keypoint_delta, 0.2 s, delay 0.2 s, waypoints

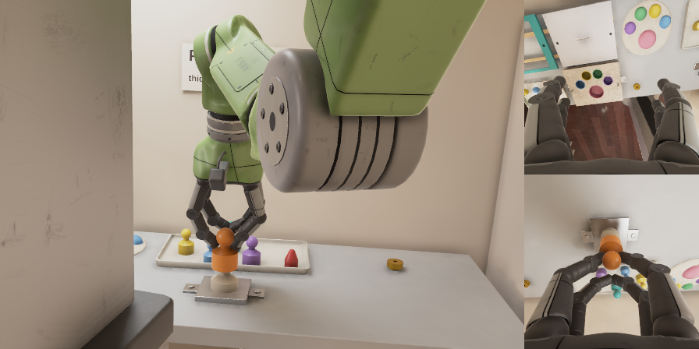R -37 253 719, -1 97 22, -100 -3 9, 14, tips 18 -14 147, 18 16 146, -18 5 143, -18 -5 143. L -383 128 783, 0 100 0, 97 0 -26, 126, tips 18 74 147, 18 -74 147, -18 -74 147, -18 74 147. Base. Camera 1115, 1 23 97, 100 -4 0

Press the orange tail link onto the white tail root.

R500520497487499501515500498t500522490i500469483m500480488r500520488 L500500499 B500500500
